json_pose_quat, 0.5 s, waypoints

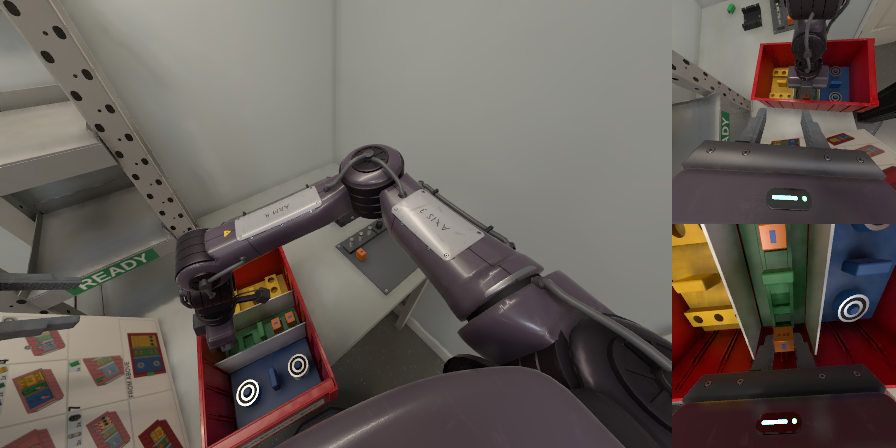R 401 127 85, -1 21 -98, -100 -3 0, 27. L 423 258 336, 22 -60 -77, -97 -7 -23, 50. Base. Head -24 45. Camera 130 -31 645, 64 -29 -71, -41 -91 0
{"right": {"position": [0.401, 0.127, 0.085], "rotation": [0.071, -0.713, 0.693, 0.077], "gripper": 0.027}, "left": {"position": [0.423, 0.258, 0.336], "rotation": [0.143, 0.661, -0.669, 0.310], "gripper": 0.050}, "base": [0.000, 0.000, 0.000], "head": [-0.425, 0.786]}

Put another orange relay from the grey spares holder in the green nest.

{"right": {"position": [0.400, 0.127, 0.069], "rotation": [0.071, -0.715, 0.692, 0.073], "gripper": 0.000}, "left": {"position": [0.423, 0.259, 0.336]}, "head": [-0.422, 0.786]}
